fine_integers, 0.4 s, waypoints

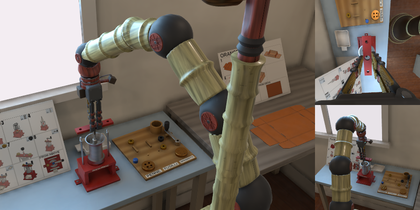R 690 22 269, -1 0 -100, -98 22 1, 28. Camera -304 641 1118, 61 -57 -55, -67 -74 3
69037,2221,26943,19592,-24471,-85,2754

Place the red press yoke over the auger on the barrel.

69295,2292,24930,19578,-24456,60,131
